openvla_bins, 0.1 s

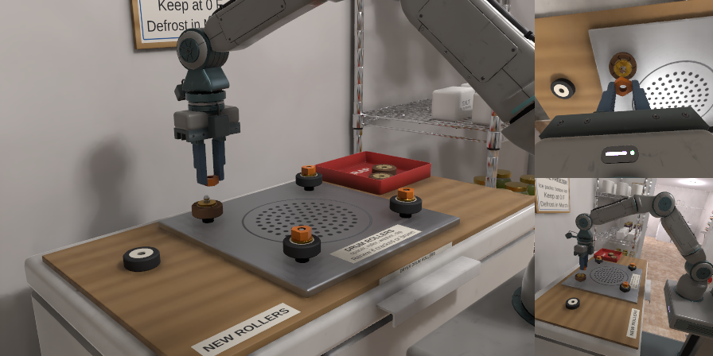R -103 -5 988, 3 96 28, 75 -20 63, 26. Camera 381, -4 -96 -27

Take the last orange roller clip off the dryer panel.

139 137 118 128 128 128 0
